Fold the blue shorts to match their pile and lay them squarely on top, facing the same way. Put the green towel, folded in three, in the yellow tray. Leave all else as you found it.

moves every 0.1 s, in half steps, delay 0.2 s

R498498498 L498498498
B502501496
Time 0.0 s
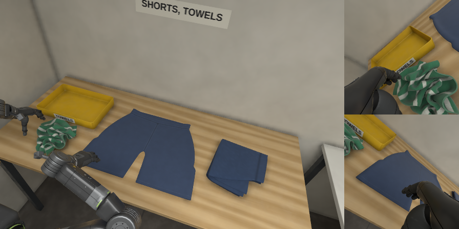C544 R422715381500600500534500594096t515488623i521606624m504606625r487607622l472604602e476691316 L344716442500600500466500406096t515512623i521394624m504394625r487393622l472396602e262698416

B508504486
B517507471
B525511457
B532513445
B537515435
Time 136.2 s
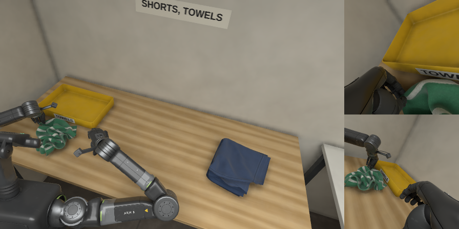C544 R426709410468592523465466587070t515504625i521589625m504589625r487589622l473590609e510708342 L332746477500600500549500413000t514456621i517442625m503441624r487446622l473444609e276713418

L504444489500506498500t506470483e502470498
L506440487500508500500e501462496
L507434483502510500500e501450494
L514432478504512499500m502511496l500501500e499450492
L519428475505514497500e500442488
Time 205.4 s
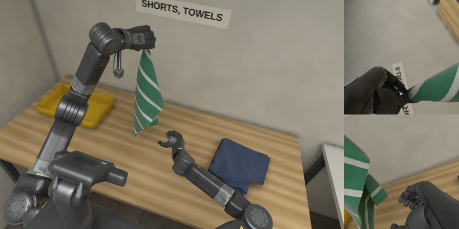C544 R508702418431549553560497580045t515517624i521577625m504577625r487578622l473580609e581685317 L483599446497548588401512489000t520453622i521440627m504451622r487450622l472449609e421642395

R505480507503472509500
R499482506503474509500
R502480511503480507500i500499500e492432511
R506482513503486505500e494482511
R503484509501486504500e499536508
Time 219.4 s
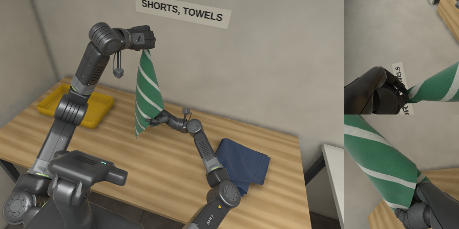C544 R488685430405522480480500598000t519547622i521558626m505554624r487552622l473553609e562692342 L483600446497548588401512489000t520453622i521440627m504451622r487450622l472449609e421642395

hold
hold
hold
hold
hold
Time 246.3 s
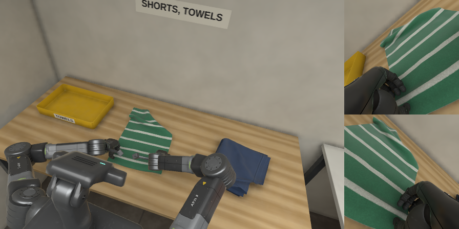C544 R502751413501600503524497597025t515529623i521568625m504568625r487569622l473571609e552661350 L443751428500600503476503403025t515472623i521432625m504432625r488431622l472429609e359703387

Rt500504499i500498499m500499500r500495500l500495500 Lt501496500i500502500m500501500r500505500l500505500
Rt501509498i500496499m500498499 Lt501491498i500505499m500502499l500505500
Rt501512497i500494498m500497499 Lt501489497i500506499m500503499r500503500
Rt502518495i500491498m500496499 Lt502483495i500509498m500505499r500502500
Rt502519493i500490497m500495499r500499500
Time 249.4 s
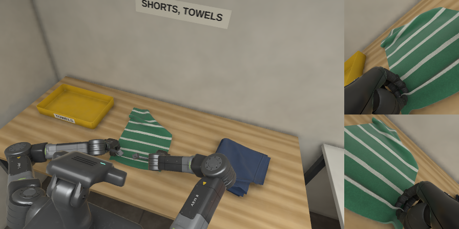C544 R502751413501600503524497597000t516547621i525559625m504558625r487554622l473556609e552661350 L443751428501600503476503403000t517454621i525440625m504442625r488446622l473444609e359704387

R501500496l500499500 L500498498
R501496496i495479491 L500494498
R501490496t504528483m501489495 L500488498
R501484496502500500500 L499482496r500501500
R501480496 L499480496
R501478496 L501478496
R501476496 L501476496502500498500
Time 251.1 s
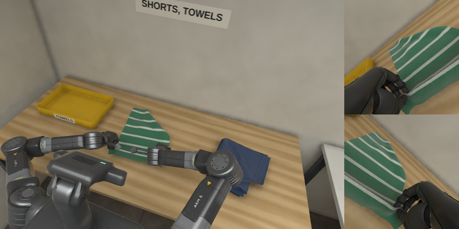C544 R502733411502600507524493597000t516547621i526559625m504559625r487554622l473555609e554650345 L443733426502600507475507403000t516454621i525440625m504442625r488447622l473444609e358697388

R501442482504502499500 L502442486506502501500t504472483l500501500
R499442482504502499500 L501442484504502499500
R499438482504502499500 L501438484504502499500
R500438480504502499500r500499500 L501436484504502499500
R502436480506502499500e503464470 L503434484504502499500i495522491
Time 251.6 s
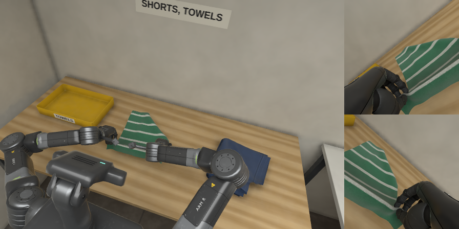C544 R501718408503599510526489596000t516547621i526559625m504559625r487554622l473555609e555639338 L443718423503599510474511404000t516454621i525440625m504442625r488447622l472445609e358691390

R500438480506502499500e499464471 L501436484506502499500
R499436482506502499500e499466471 L501436484506502499500m501511496
R499438482507502497500e501470472 L501438486506502499500i498523490r500501500
R500434480507502497500e499470469 L501436486507502497500t505471483m501511495
R498436479507502497500e499470469 L501436484509502497500l500501500e505468505
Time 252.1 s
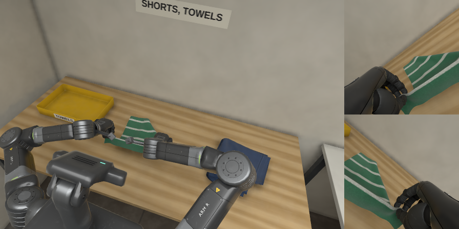C544 R501702403504599516527484595000t516547621i526559625m504559625r487553622l473555609e556631330 L443701419504599515473516405000t515454621i521440626m504443625r488447622l472445609e360684392

R498434479509500497500e500470467 L499434482509502497500
R498434477509502497500e500472467 L499434482509502497500
R500436478509502497500e498474467 L499436482511502498500
R500436480511502498500e498474467 L499436484511502498500e504464503
R498436479511502496500 L499436484511502498500e501452496
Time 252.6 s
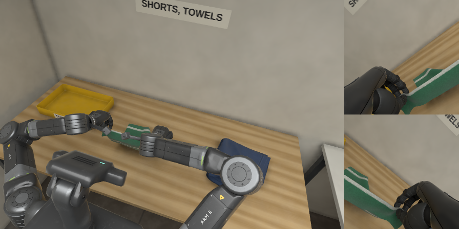C544 R500686399507597522528477593000t516547621i526559625m504559625r487553622l473555609e555624324 L443686416507597522472523407000t516453621i525441626m504443625r488448622l472446609e361678393

R498436479511502496500 L499436484511502498500e495450493
R498438479511502496500 L499438484511502498500e494450491
R499440482511502498500 L501438486509502496500e495460493
R499442482509502497500 L501440486509502496500e499464494
R501442484509502497500e497486485 L500440488511502498500e498462489
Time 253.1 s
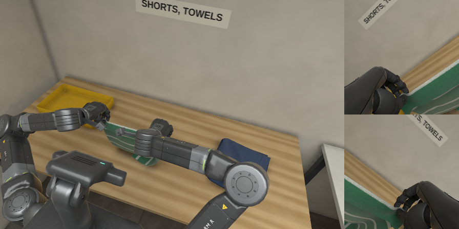C544 R500669394511594532529466590000t516548621i526559625m504559625r487553622l473555609e554617314 L442669413510594532471533410000t516453621i525441626m504443625r488448622l472446609e361665392

R501444486511502496500e501492482 L500444488511502498500e498462489
R501450486509500497500e504504489 L500448490509502497500e501472492
R500448488509500497500e504502489 L500448490509500497500
R502448490509502497500e505500495 L501448492509500496500
R502452490509502497500e506504501 L501452492509502497500e496470487
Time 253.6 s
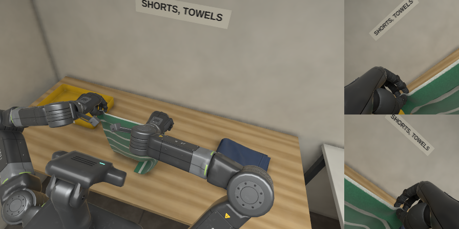C544 R499654391513591539529459586000t516548621i526559625m504559625r487553622l473555609e554615309 L442654410513591539470541414000t516453621i525441626m504443625r488448622l472446609e362656390

R500454490509500497500e504504501 L499454492509502497500e493468484
R500456490509500497500 L499456492509500497500e497478491
R500456490509502497500 L501458492509500497500e505480495
R502460490507502497500e497496495 L501460492507500497500
R501464492507500497500e503506507 L501462494507500497500
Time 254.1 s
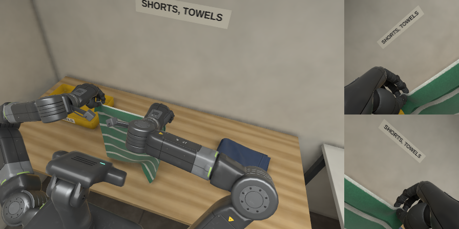C544 R499643389515588545529452583000t516548621i526559625m504559625r487553622l473555609e555616309 L442643409516588545471548417000t516453621i525441626m504443625r488448622l472446609e362650388

R501468494507500497500e504508509 L501466494507502497500
R501468494507500497500 L501468496506502499500
R501470494506500499500 L499470496506500499500
R501474494504500499500 L499472494507500497500
R501476494504500499500 L501474494
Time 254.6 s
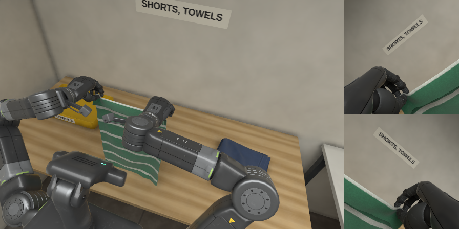C544 R499634388518585550528447580000t516548621i526559625m504559625r487553622l473555609e555616309 L442634408518585550471553420000t516453621i525441626m504442625r488448622l472446609e363647387

R501482496504500499500 L503482496502500498500
hold
hold
hold
hold
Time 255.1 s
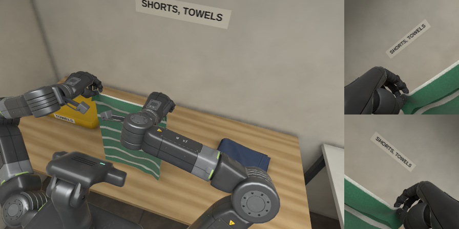C544 R499629387519583553528444578000t516548621i526559625m504559625r487553622l473555609e554615308 L442629407519583553472556422000t516453621i525441626m504442625r488448622l472446609e364645387

hold
L500500500
hold
hold
hold
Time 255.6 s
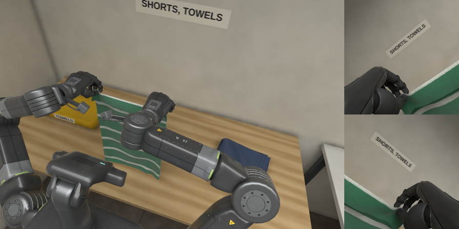C544 R499629387519583553528444578000t516548621i526559625m504559625r487553622l473555609e554615308 L442629408519583553472556422000t516453621i525441626m504442625r488448622l472446609e364645387

hold
hold
hold
hold
hold
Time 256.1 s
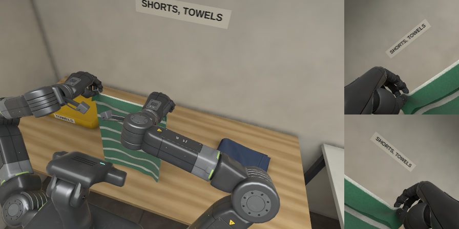C544 R499629387519583553528444578000t516548621i526559625m504559625r487553622l473555609e554615308 L442629408519583553472556422000t516453621i525441626m504442625r488448622l472446609e364645387

hold
hold
hold
hold
hold
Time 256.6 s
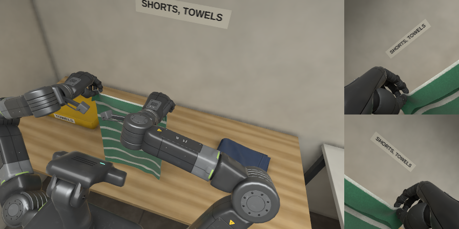C544 R499629387519583553528444578000t516548621i526559625m504559625r487553622l473555609e554615308 L442629408519583553472556422000t516453621i525441626m504442625r488448622l472446609e364645387

hold
hold
hold
hold
hold
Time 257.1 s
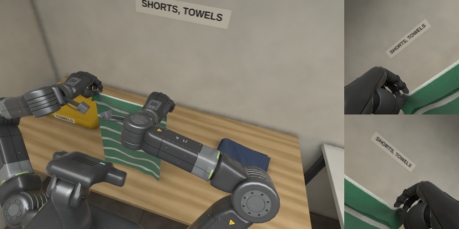C544 R499629387519583553528444578000t516548621i526559625m504559625r487553622l473555609e554615308 L442629408519583553472556422000t516453621i525441626m504442625r488448622l472446609e364645387

hold
hold
hold
hold
hold
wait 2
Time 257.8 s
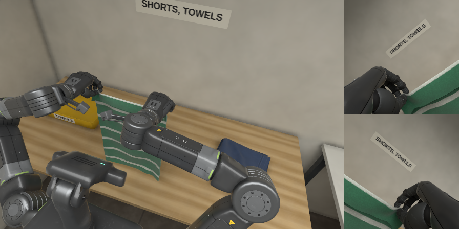C544 R499629387519583553528444578000t516548621i526559625m504559625r487553622l473555609e554615308 L442629408519583553472556422000t516453621i525441626m504442625r488448622l472446609e364645387

hold
hold
hold
R502502498 L502502498
R502508498 L502506498
R502512498498500500500 L500510500500500502500
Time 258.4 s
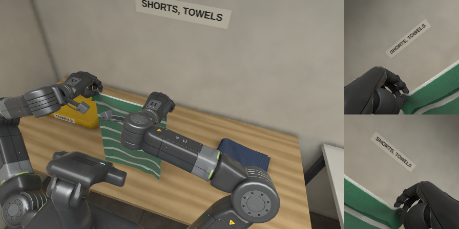C544 R499629387519583553528444578000t516548621i526559625m504559625r487553622l473555609e554615308 L442629408519583553472556422000t516453621i525441626m504442625r488448622l472446609e364645387

R500512498 L500512500
R500514498498500502500 L500514498498500502500
R502516498 L500516498
R504518499 L502518500
R504520503498500500500 L504520503498500500500
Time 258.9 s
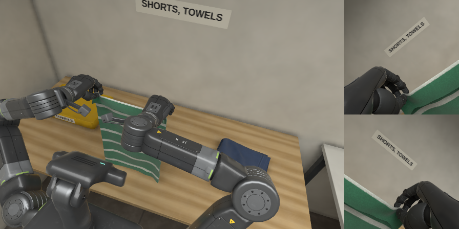C544 R499633387518583552528445579000t516548621i526559625m504559625r487553622l473555609e555615309 L442633408518583552472555421000t516453621i525441626m504442625r488448622l472446609e363646387

R504522509 L504522509
R507524518498500502500e503504509 L507522518498500502500
R510526524498500502500 L510524524498500502500
R513526529498500502500 L511526528
R515530531496500501500 L513530531498500502500
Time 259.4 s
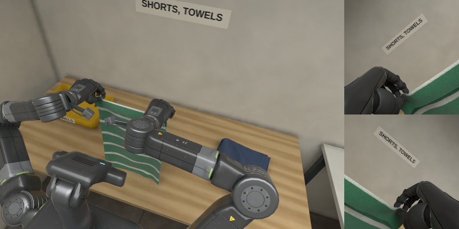C544 R500639390518584551528446580000t516548621i526559625m504559625r487553622l473555609e556617310 L443639411518584550471554421000t516453621i525441626m504442625r488448622l472446609e362650388

R515530531 L513530531496500501500
R513532531496500501500 L513532531496500501500
R513532531496500501500 L512532533496500501500
R515532531495500503500 L512532533496500501500
R514534533495500503500 L514534533493500503500
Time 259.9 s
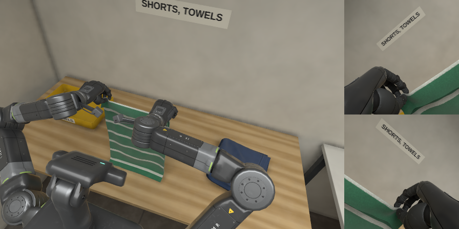C544 R504648400517587547529450582000t516548621i526559625m504559625r487553622l473555609e558622317 L447649420517587547471550419000t516453621i525441626m504442625r488448622l472446609e363656391

R516536535493500503500e500516520 L514536535493500503500
R516538537491500503500 L516538537493500503500e503516507
R515538539491500503500 L515538539491500503500e505514507
R515538539491500503500 L515536539491500503500
R517538540491500504500 L515538539491500503500
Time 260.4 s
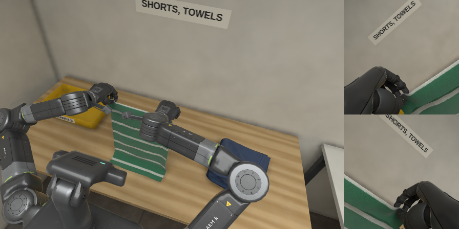C544 R507658409515590541530456585000t516548621i526559625m504559625r487553622l473555609e558626322 L450658429515590542470544416000t516453621i525441626m504442625r488448622l472446609e364659393

R517540540491500504500 L515538539491500504500
R517540540491500503500 L515540541491500504500
R517540542491500503500 L517540542491500503500
R517540542491500503500e493520525 L515540541491500503500
R517540540493500503500 L515540541491500503500
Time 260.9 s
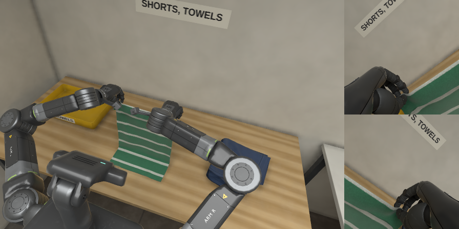C544 R511670421512594533531465588000t516548621i526559625m504559625r487553622l473555609e558634330 L454670441512594533468535412000t516453621i525441626m504442625r488448622l472446609e368665396

R516538537493500503500 L515538539493500503500
R518538538493500503500 L516538537493500503500
R515538539493500503500 L516538537493500503500
R516538537493500503500 L515538539493500503500e521512510
R516538537495500503500 L513536539496500501500e517508507
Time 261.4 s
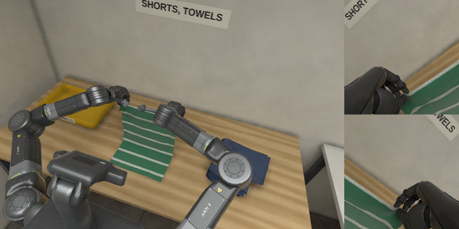C544 R515681432510596526532473591000t516548621i526559625m504559625r487553622l473555609e556640337 L458681452509596526467527409000t516453621i525441626m504443625r488448622l472446609e374669399

R516536535495500503500 L514536537496500501500
R514534535495500503500 L514536535494500501500
R514536535494500501500 L514536535493500503500
R516536535496500501500 L514534535
R514534533496500501500e482522523 L514534533496500501500
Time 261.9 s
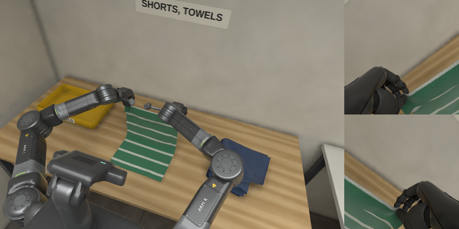C544 R519691442507598520533479592000t516548621i526559625m504559625r487553622l473555609e553647344 L462691462507598520467521408000t516453621i525441626m504443625r488448622l472446609e380672401

R514532533496500501500e480522523 L512532533496500501500
R513530531496500501500e480524523 L511530530496500501500r500501500
R513530529495502503500 L511530530496500501500
R511530528 L511530528496500501500
R511528528498500502500 L511528526498500502500
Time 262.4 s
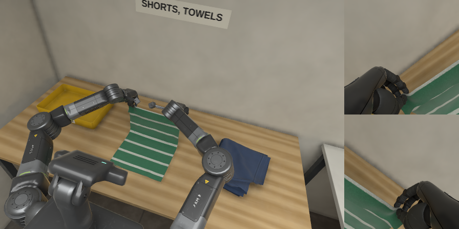C544 R522700450506599515533483593000t516548621i526559625m504559625r487553622l473555609e549652349 L465700471506599516466517407000t516453621i525441626m504443625r488448622l472446609e385675403

R511528526 L511526526498498502500
R512524524498500502500 L510524526498498502500e532502504
R510524522496500501500 L510524524498500502500
R511520520 L509520520498500502500
R509522520498500502500 L507522518498500502500
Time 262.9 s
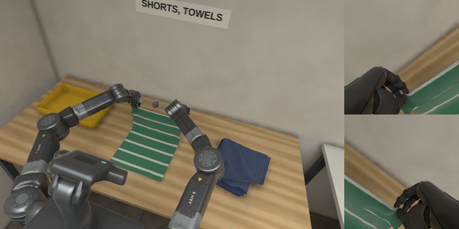C544 R525708458504599512533488593000t516548621i526559625m504559625r487553622l473555609e543660355 L468708479504599512466513407000t516453621i525441626m504443625r488449622l472446609e394677404

R509518520 L509518518
R507516516498500500500 L507516518498500500500
R506514513 L506514513498500502500
R506512509 L504510511
R503508505 L503506505
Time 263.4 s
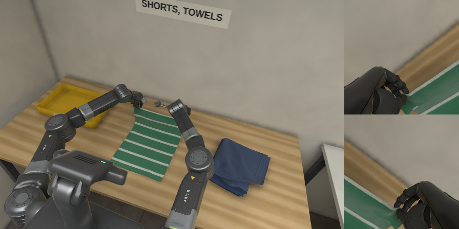C544 R527713463504600509533490594000t516548621i526559625m504559625r487553622l473555609e538665358 L470714484504599509466510406000t516453621i525441626m504443625r488449622l472446609e399679405

R504500499500500500500
R501496496 L500496498
hold
hold
hold
hold
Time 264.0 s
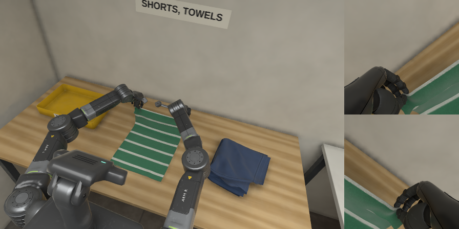C544 R527715465504600509533490594000t516548621i526558625m504559625r487553622l473555609e535667360 L470715485503599510466510406000t516453621i525441625m504443625r488449622l472446609e401679405

L501496496
R503496494 L501494496
hold
L501496496
hold
R501498496
hold
R501498494 L501498494
R504498491 L501496492 B502502500
R507496485 L504496487 B504503501
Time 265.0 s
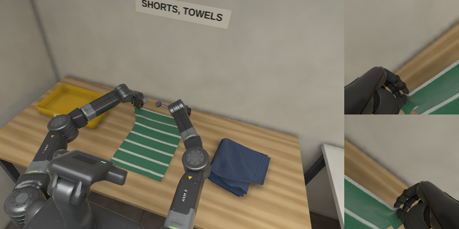C544 R527715465504600509533490594000t516548621i526558625m504559625r487553622l473555609e535667359 L470715485503599510466510406000t516453621i525441625m504443625r488449622l472446609e401679405

R509498483 L507498485 B505505501
R510498479 L509500481 B507506501
R513496474 L512496476 B508508501
R514496470 L513496474 B510509502
R516500468500502502500 L514500470 B510510502
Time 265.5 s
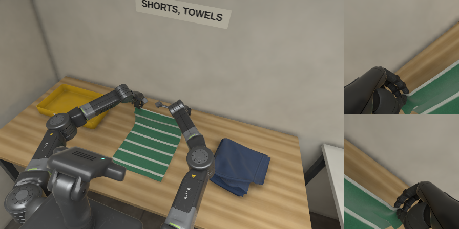C544 R527715464504599509533490594000t516548621i526558625m504559625r487553622l473555609e539666360 L470715485503599510466510406000t516453621i525441625m504443625r488449622l472446609e399679407

R516498466e534486480 L516498468500502500500 B511511502
R519498465 L518498469 B512511502
R517496464 L516496468 B512511502
R516498466 L516498468e500494500 B511511502
R516498466 L516498466 B511510502
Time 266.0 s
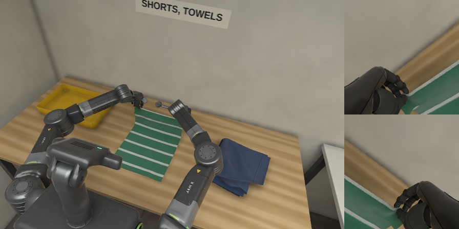C544 R527715464503599510533490594000t516548621i526559625m504559625r487553622l473555609e547662362 L470715485503599510467510406000t516453621i525441626m504443625r488449622l472446609e393680416

R514496466500502500500 L514494468 B511510501
R515498472 L513498474498502500500 B510509501
R512498476 L512498478 B509508501
R510496479 L510496479 B507507502
R509496481 L507496483 B505505501
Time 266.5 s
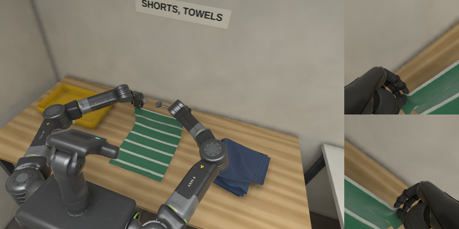C544 R527715464503599510534490594000t516548621i526559625m504559625r487553622l473555609e550660364 L470715485503600509466510406000t516453621i525441626m504443625r488449622l472446609e390679421

R505496485 L504496487 B504504501
R504498491
R503500496
L500498498
hold
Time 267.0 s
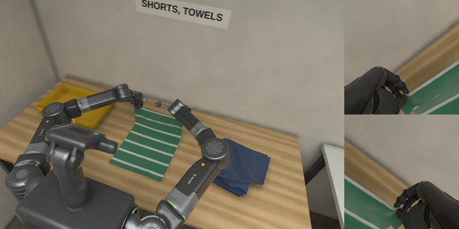C544 R527715465503600509533490594000t516548621i526559625m504559625r487553622l473555609e551660365 L470715485503600509466510406000t516453621i525441626m504443625r488449622l472446609e388679424

hold
hold
hold
hold
hold
hold
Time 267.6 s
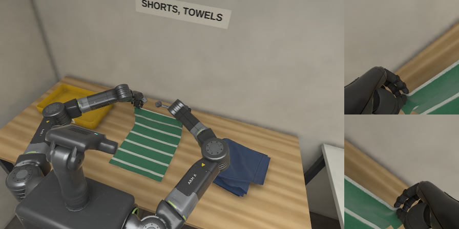C544 R527715464503600509533490594000t516548621i526559625m504559625r487553622l473555609e551660365 L470715485503600509466510406000t516453621i525441625m504443625r488449622l472446609e388679424

hold
R502500502498500500500 L502502502
R503504505496500501500 L503506507498500502500
R503508509496500501500 L503510509495500503500
R504510509496500501500 L503510509493500503500
R505512507493500503500 L503512509491500503500
R503514505491500503500l500499500 L503514507491500503500
R502516502489500502500 L502516502491500503500
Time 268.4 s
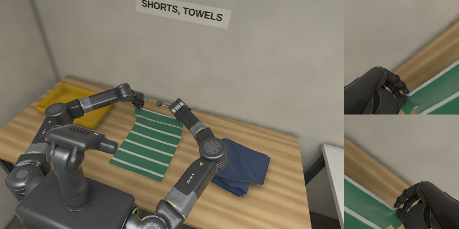C544 R528717467502600506533494594000t516548621i526558625m504559625r487553622l473555609e549662368 L471717487502600505466505406000t516453621i525441625m504443625r488449622l472446609e392680424

R502518500489500504500 L500518500489500504500
R499520496487500506500 L499520496487500504500
R497524491485500505500 L497524491487500506500
R495524485485500505500 L494526487485500505500
R493526481483500505500 L493526482482500507500
